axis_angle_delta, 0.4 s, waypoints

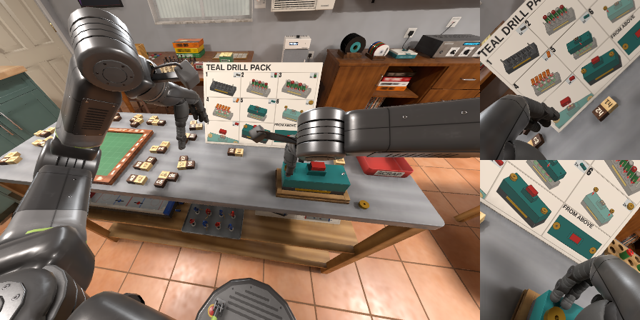R 463 -2 57, 0 1 -100, 100 6 0, 33, tips 15 23 124, 23 70 125, 6 71 125, -10 40 66, -21 39 60. L 420 255 167, -1 0 -100, -100 0 1, 96, tips 15 12 123, 21 -106 124, 4 -106 125, -13 -107 122, -28 -104 102. Base. Head 18 40. Camera 136 27 415, 64 24 -73, 31 -95 -4

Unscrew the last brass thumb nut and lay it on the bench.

right position: 0.0 0.0 0.0; rotation: -0.01 0.00 -1.00 54.2; gripper: 3.2; thumb: 0.0 0.0 0.0; index: 0.0 0.0 0.0; middle: 0.0 0.0 0.0; ring: 0.0 0.0 0.0; little: 0.0 0.0 0.0
left position: 0.0 0.0 0.0; thumb: 0.0 0.0 0.0; middle: 0.0 0.0 0.0
base: 0.0 0.0 0.0
